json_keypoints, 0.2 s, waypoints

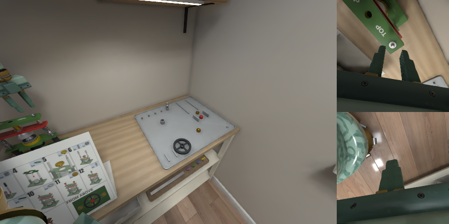R 151 -290 466, 19 -5 -98, 66 -73 17, 0. L 303 742 1131, -1 0 -100, 100 2 -1, 28. Base. Head 20 38. Camera 138 30 1414, 74 27 -61, 34 -94 0
{"right": {"points": [127.4, -283.8, 583.5, 144.1, -282.2, 464.3, 157.3, -296.8, 467.6]}, "left": {"points": [303.3, 741.8, 1250.6, 326.6, 742.8, 1130.5, 278.5, 741.6, 1130.8]}, "base": [0.0, 0.0, 0.000], "head": [0.348, 0.662]}

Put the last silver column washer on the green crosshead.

{"right": {"points": [127.5, -283.9, 583.4, 144.2, -282.2, 464.1, 157.4, -296.9, 467.5]}, "left": {"points": [303.3, 742.0, 1251.2, 326.1, 743.1, 1131.0, 278.0, 741.9, 1131.5]}}
